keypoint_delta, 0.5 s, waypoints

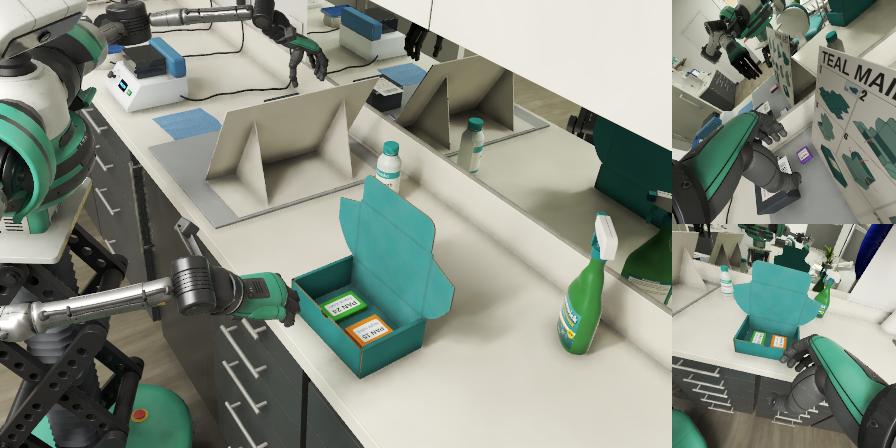R -87 756 824, -10 91 41, 91 -9 40, 50, tips 15 14 124, 21 79 125, 4 80 125, -13 79 122, -27 81 110. L -36 729 1683, 7 100 3, -86 7 -51, 60, tips 15 -9 125, 21 -85 125, 4 -85 125, -12 -86 122, -27 -88 109. Base. Camera 956, 3 58 82, 100 -5 0

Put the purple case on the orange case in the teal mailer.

R500500500495500498503499502t500500500i500500500m500499499r500500500l500500500 L550627569504500492501498512t500501500i500499500r500499500l500499500 B500500500
